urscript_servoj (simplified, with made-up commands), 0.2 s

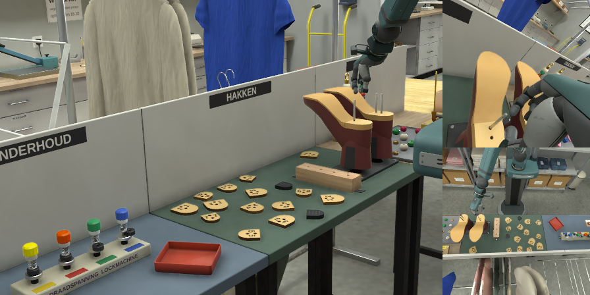R joints 37 28 108 4 8, 547 -338 1072, 10 3 -99, 73 -68 5, 13, tips 17 25 106, 21 63 121, 6 44 74. Torso joints 738. Base. Camera -359 1305 1440, 64 -71 -28, -75 -66 -4
servoj([0.6395, 0.4950, 1.8819, 0.0655, 0.1414])
rq_move(219)
set_thumb([0.017, 0.025, 0.106])
set_index([0.021, 0.063, 0.121])
set_middle([0.006, 0.044, 0.074])
set_torso([0.738])
set_base([0.000, 0.000, 0.0000])

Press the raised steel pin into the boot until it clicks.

servoj([0.6378, 0.5124, 1.8766, 0.0535, 0.1426])
rq_move(213)
set_index([0.021, 0.068, 0.124])
set_middle([0.006, 0.043, 0.074])
